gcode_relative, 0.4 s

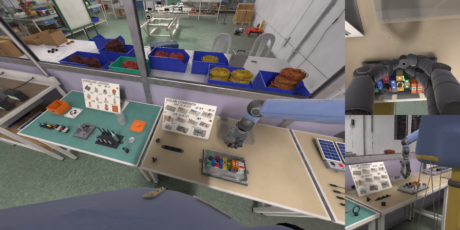R 602 -302 124, 0 -1 -100, -12 -99 1, 14, tips 0 -19 176, 15 18 177, -15 18 178. Base. Camera 132 11 906, 62 16 -77, 24 -97 -1

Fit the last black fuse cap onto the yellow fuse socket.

G91 G1 X-61.6 Y9.2 Z-0.2 A0.4 B0.0 C30.7 S0.2
